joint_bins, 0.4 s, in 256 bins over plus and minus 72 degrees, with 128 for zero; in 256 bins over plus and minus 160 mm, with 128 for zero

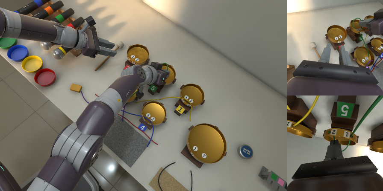R joints -18 80 -6 40 -51 27 39, 784 -29 101, 77 -11 -63, -15 92 -35, 3. L joints 12 41 25 73 100 34 52, 679 191 130, 71 -41 -57, -50 -87 1, 30. Torso joints 665. Camera 401 -199 749, 34 22 -91, 71 -69 10

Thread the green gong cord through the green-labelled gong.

128 118 136 138 115 123 142 0 128 128 128 128 128 128 128 81 128
